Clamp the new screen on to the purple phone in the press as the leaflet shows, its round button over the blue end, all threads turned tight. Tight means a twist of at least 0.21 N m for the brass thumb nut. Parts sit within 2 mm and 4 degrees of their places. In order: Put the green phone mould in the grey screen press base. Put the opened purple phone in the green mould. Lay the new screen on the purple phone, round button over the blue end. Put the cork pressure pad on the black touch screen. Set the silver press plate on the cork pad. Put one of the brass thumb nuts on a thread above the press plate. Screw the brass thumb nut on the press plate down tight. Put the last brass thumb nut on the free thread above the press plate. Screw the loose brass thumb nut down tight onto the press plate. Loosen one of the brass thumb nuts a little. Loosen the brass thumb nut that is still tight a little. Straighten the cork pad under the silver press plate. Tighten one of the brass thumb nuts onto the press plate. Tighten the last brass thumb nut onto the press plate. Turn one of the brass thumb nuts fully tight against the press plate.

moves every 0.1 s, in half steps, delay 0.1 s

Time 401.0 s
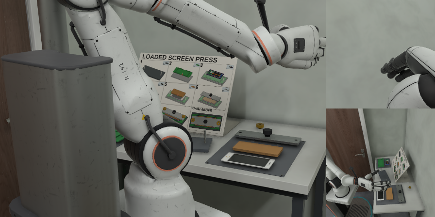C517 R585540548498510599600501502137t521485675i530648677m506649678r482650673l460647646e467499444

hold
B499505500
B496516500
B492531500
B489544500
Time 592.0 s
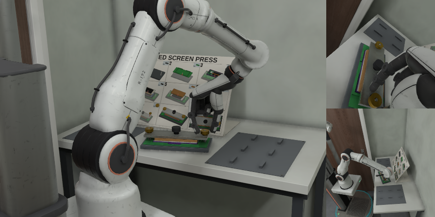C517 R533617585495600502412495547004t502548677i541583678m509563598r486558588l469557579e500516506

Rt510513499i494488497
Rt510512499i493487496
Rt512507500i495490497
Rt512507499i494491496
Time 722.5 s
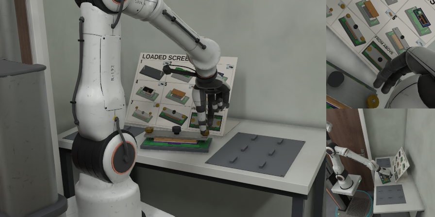C517 R533614584500600500527500596045t521534677i534599678m509599678r486557594l469556584e471503480

R501512498
R500512500
R500510500
R501510498
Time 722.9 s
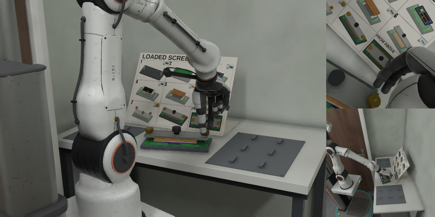C517 R533616584500600500527500596045t521534677i534599678m509599678r486557594l469556584e471503480

R501510498
R501506498
R499504497
hold
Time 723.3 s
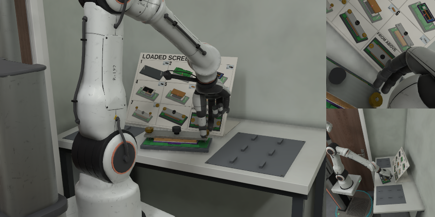C517 R533618584500600500527500596045t521534677i534599678m509599678r486557594l469556584e472503481

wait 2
Rt501506500i500496500m500495500
hold
Rt500506500i500496500m500495500
Rt500505500i500496500m500495500
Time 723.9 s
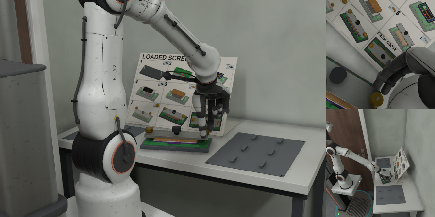C517 R533618584500600500527500596037t521538677i534596678m509595678r486557594l469556584e472503481

Rt500505500i500496500m500495500
Rt500505500i500496500m500495500
Rt500500499i500496500m500495500
Ri500496500m500495500
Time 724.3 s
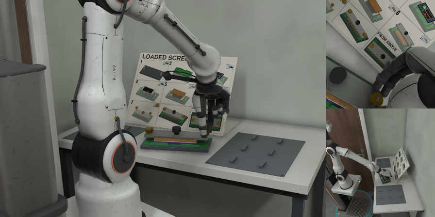C517 R533618584500600500527500596026t521543677i534591678m509589678r486557594l469556584e472503481

Ri500496500m500500499
Ri500496500m500500499
Rt500499500i500496500
Rt500500501i499500500
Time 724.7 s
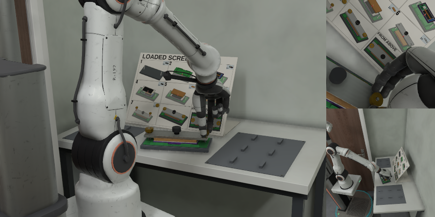C517 R533618584500600500527500596025t521542676i534586678m509588678r486557594l469556584e472503481

Rt501511497i499495498m499495498r500500498l501500498
Rt502519495i499492497m499491497r500500496l501501496
Rt501516495m500493497r500500496
Rt501517495i498491497m500492497r500500496l501501496
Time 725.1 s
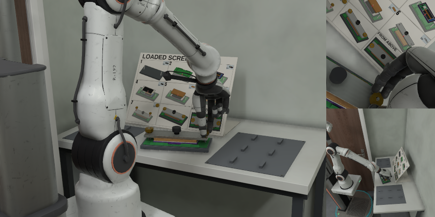C517 R533618584500600500527500596021t522544676i534586678m509586677r486557590l470557581e472503481

Rt502520494i498490497m500490496r500500496l501501497
Rr500501496l500501497
Rt501521494i498489497r500501496l500500497
R501498498500508500500m499490496r500501496l500501497
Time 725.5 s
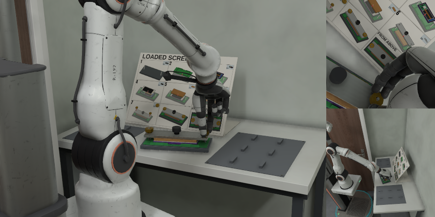C517 R533618584500600500527500596021t522544676i534585678m509586677r486558586l470558577e472503481

R501498498500522500500
R501498498500528500500t502523493i498488496m499489496r499501497l500501497
R501498498500530500500t503526491i498487495m499487494r499501497l500501497
R501498498501528498500t505528491i498487495m499486494r499502498
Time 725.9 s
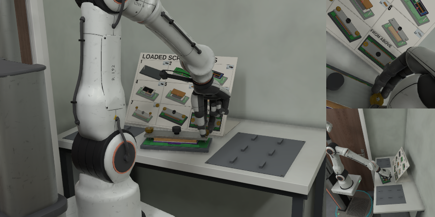C517 R532618584499600500545500589019t519545676i534584678m508586677r486559581l469559573e470503480

R499498497501528498500t506529490i497487495m500485493r500502498
R499498497500528500500t507528490m500486494r500502499
R501498498498528499500t508520494i497490497m500489496r500502499l500500499
R501498498498530499500t510521494
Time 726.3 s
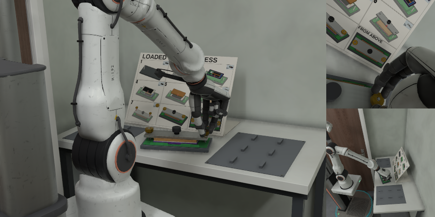C517 R532618584500600501561500579018t516546675i534583677m509586677r486560580l469560572e469503479

R501500496500532500500t511526492i497488496m499485494
R501500496499536502500t512529490i497487495m499483493l501500500
R501500496497536501500m499483492
R502500494498530499500t513529490
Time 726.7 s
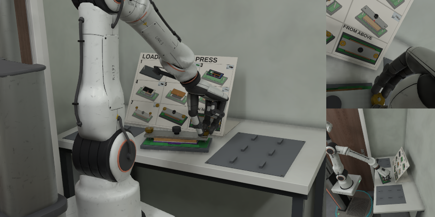C517 R532618585500600501580500560017t514547675i534582677m508587678r486561579l469560572e469503480

R502500494498520499500t515529490m500482492
R501498498500500500500
Rt517529489m499481491
R501498496
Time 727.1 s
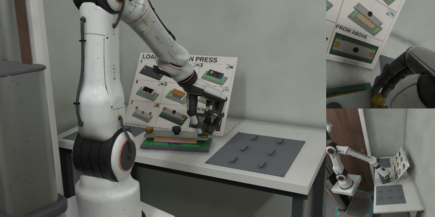C517 R532618585500600501581499558017t514547675i534581677m509588678r486561579l469560572e469503480

Rt518529489
hold
Rt516527491m500482492
Rt509514497i498495498m500491497
Rt499500500i500501500m499500500
Rt500499500m500501500
Rt501499500i500502500m500501500
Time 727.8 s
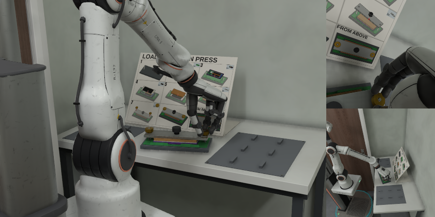C517 R532618585500600501582499558020t513545675i534582677m507589678r486561579l469560572e469503480

Rt501498500i500502500m500501500
Rt501497500i500503500m500503500
Rt504490500i500512500m500509499r500499502l500499502
Rt505491501i500516500m501509499r500497509l501497507
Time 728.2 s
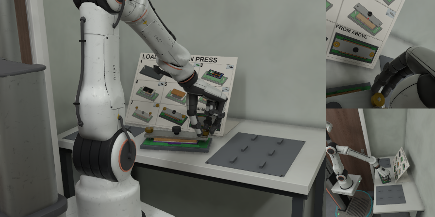C517 R532618585500600501582499557026t514542675i535586677m508592678r486561579l469560572e469503480

Rt505493501i499513501m501506500r500498506l501498505
Rt504498501i499504501r500498509l501498508
Rr500498507
Rr500498505l501499506
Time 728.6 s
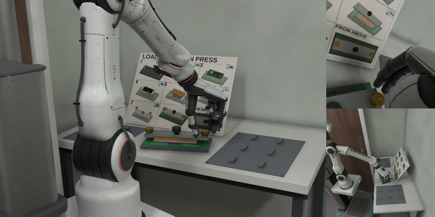C517 R532618585500600501582500557045t520534676i534600678m509600678r486558589l470556580e469503480

Rr500500503
hold
hold
R498486499
R496464499
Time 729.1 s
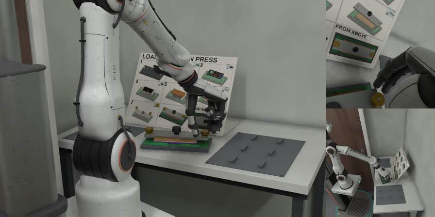C517 R532618585500600501582500557045t521534677i534600678m509600678r486557594l470556584e469503480

R480444502
R455436508500496500500
R432442515500494500500
R411460519500492500500
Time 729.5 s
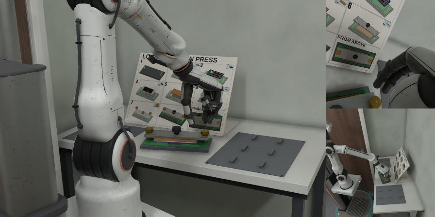C517 R526606586501600501581498558045t521534677i534599678m509600678r486557594l470556584e466503473

R399480523497492501500
R395496524497492501500
R399508523499490502500
R403518520499490502500
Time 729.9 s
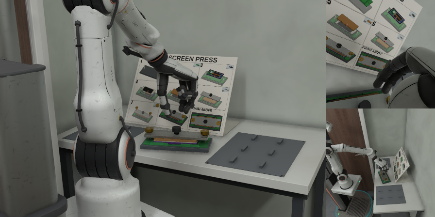C517 R507602591502600501579498562045t521534677i534599678m509600678r486557594l470556584e466503471

R419528515
R437540512499494504500
R461544508
R482540502
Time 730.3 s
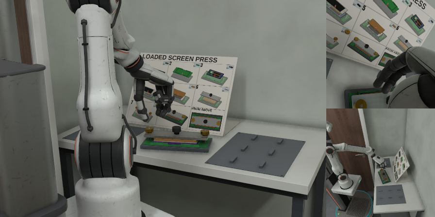C517 R488609595502600500575498566045t521534677i534599678m509600678r486557594l470556584e466503476

R494524500
R499510497
hold
hold
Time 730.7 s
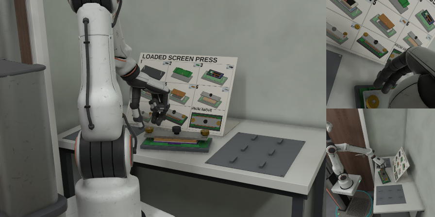C517 R487613595501600500575499566045t521534677i534599678m509600678r486557594l470556584e466503478

hold
R501504498
R501510498
R501512496
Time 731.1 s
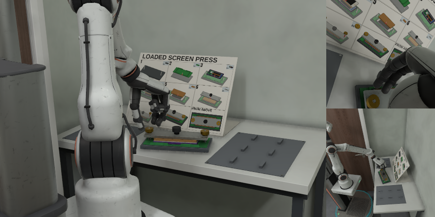C517 R487614595501600501575499566045t521534677i534599678m509600678r486557594l470556584e466503478

R501512496
R503510499
R503508499
R501506498
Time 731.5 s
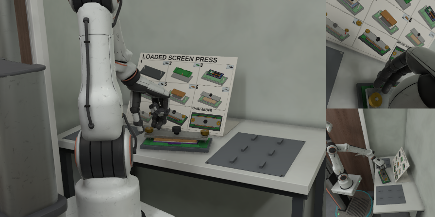C517 R487617595501600501575499566045t521534677i534599678m509600678r486557594l470556584e466503479

hold
R501500498
hold
Rt500505500i500494500m500495500
hold
Ri500494500m500495500
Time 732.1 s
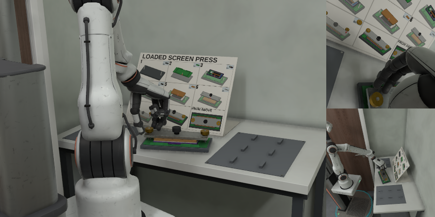C517 R487618595501600501575499566042t521535677i534598678m509598678r486557594l470556584e466503480

R501500498t500504500i500494500m500495500
Rt500504500i500494500m500495500
Rt500504500i500494500m500495500
Rt500504500i500494500m500495500
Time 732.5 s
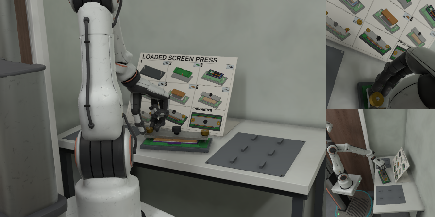C517 R487618595501600501575499566029t521541677i534589678m509591678r486557594l470556584e466503480

Rt500504500i500499500m500495500
Rt500499500m500495500
Rt500501500i499496499m500499500
Rt501513496i499490497m500495497r500500498l500500499
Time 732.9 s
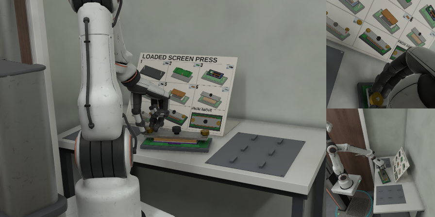C517 R487618595501600501575499566022t521544677i534587679m509586678r486557593l470556584e466503480

Rt502525493i498485496m500490495r500500496l500500496
Rt504534488i497481494m499485493r500500496l501500496
Ri496481493r500500496l501501496
Rt504533488i496481493m499485493r500500496l501501496
Rr500500496
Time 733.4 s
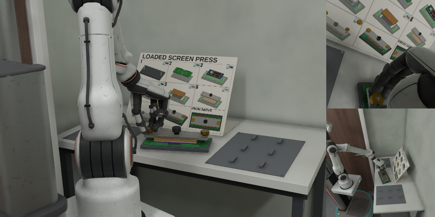C517 R487618595501600501575499566018t521546676i534585679m508585677r486557588l470556580e466503480

Rr499501496l500501497
Rr499501496l500501497
hold
R501498496500508500500r500501497l500501497
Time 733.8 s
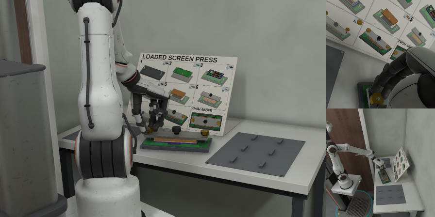C517 R487618595501600501575499567018t521546676i535585679m508585677r486558583l470558575e466503480

R501498496500524500500
R501498498500534500500i496481493r500502498l500501498
R501498498498538499500
R501500496498536499500t509533488m499484493r499502498
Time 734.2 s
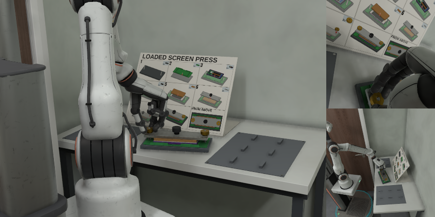C517 R487618596501600501586499552018t517546676i535585678m509586678r486559581l469559573e466503483

R501500496498536499500
R501500496498538499500
R499500497498538499500t513533488
R501500498497536501500
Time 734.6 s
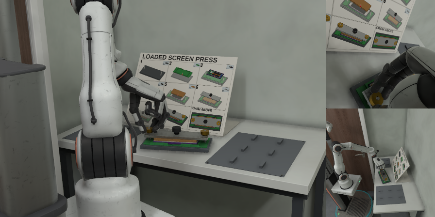C517 R487618595502600500596498526017t515547676i535584678m508584677r485560580l469559572e465504491

R501500498499538502500
R501500498500538500500t516532488i495481493
R501500498498536499500
R501500498497538501500
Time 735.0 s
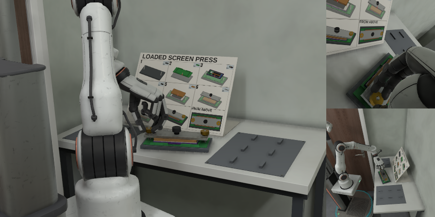C517 R487618595502600500600498496016t515547676i536584678m508584677r485560579l469559572e463507501

R501500498497538501500t517532488
R499500496497532501500
R500500494499522502500
R501500492499516502500m500482492
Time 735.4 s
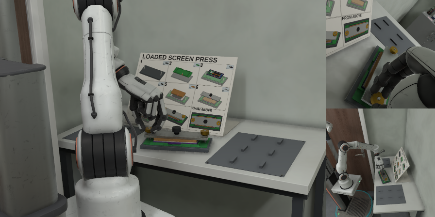C517 R487618596502600500597498474017t517547676i536582678m508587678r485560579l469559572e463509508

R501498496500498500500
hold
R499498496t516533488
hold
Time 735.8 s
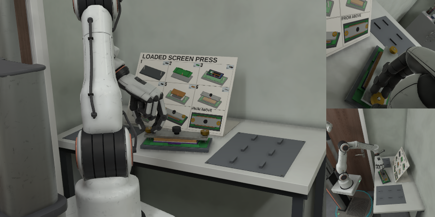C517 R487618596502600500597498476017t518547676i536582678m508587678r485560579l469559572e463509507

hold
Rt513526491i496486495m500485494
Rt505510498i498495499m500494498
Rt500499500i500501500m499500500
Rt500499500m500501500
Rt501498500i500502500m500501500
Rt501498500i499502500m500502500
Rt501496500i499506500m500505500r500499501l500499501
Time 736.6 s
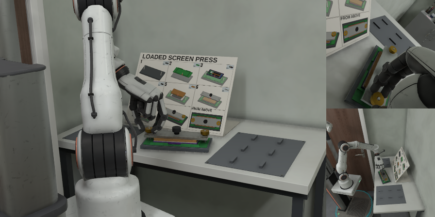C517 R487618596502600500597498475023t517544676i536586679m508589679r485560579l469559572e463509507

Rt502491500i499514499m500511499r500500505l501498505
Rt503491500i498516498r500498505l501498504
Ri498509500m501505500r500498510l501498508
Ri499501500l500499505
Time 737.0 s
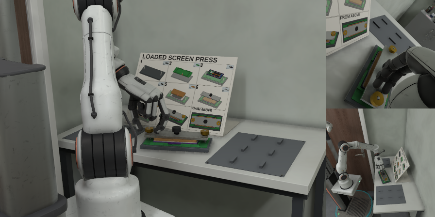C517 R487618596502600500597498475045t520534676i534602677m509600678r486558586l469556578e463509507

Rr500499506l500500504
Ri500498500r500500503l501500502
Rr500500502l501500502
Rr500500502l501500502
Rl501500502
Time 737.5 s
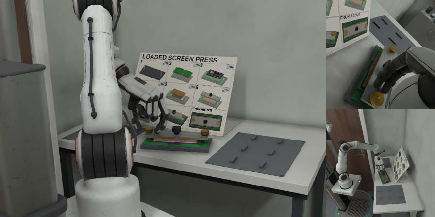C517 R487618596502600500597498475045t521534676i534599678m509599678r486557594l470556584e463509507

hold
R501496498t501497500i500503500m500503499
R501478498t501492500i500508500m500508499
R501456498m500507500
R501436498
R501430498
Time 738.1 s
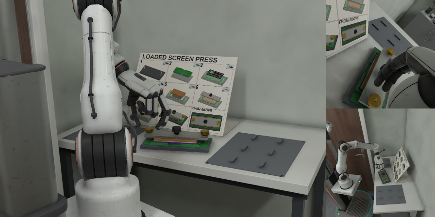C517 R487611596502600500597498475059t521527676i534606678m509606678r486557594l470556584e463508504

R499436496506494496500
R498448493511488493500
R499456491515482488500
R498460493520478486500
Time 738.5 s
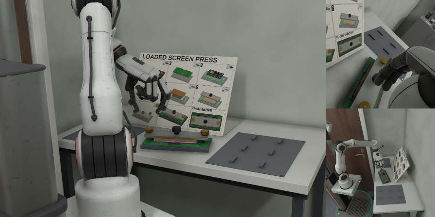C517 R487600596504600504598497479060t521526676i534607678m509607678r486557594l470556584e463506497

R497462491523476487500
R497462489525474487500
R500464487525476487500
R500466487525476489500
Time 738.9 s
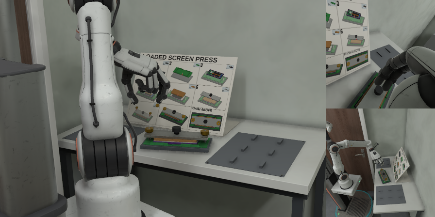C517 R486590595512596525599487499060t521526676i534607678m509607678r486557594l470556584e466503476

R501466485524476491500
R500468481524476491500
R499488477521482494500
R498510476513488498500
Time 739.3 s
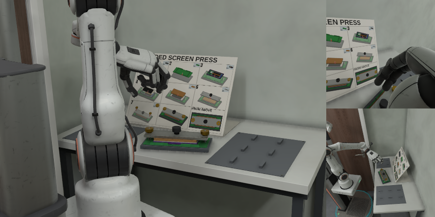C517 R486583593513589544597479514060t521526676i534607678m509607678r486557594l470556584e470504458

R499514485507494498500
hold
hold
hold
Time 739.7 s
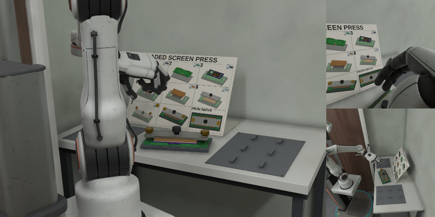C517 R486585591512586549596477517060t521526676i534607678m509607678r486557594l470556584e471505455

hold
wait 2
R504500501
hold
R503498499
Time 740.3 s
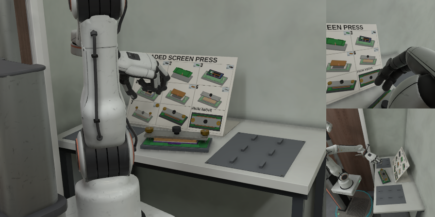C517 R486585591512586549596477517060t521526676i534607678m509607678r486557594l470556584e471505456

hold
hold
hold
hold
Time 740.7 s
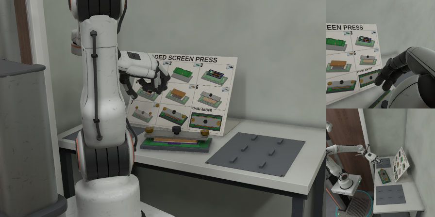C517 R486585591512586549596477517060t521526676i534607678m509607678r486557594l470556584e471505455

hold
hold
hold
hold
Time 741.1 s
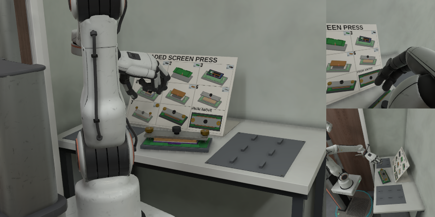C517 R486585591512586549596477517060t521526676i534607678m509607678r486557594l470556584e471505455

hold
hold
hold
hold
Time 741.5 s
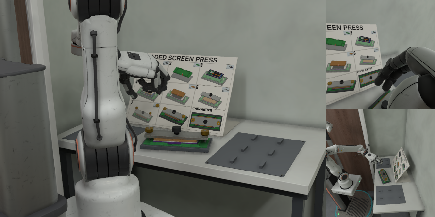C517 R486585591512586549596477517060t521526676i534607678m509607678r486557594l470556584e471505455

done
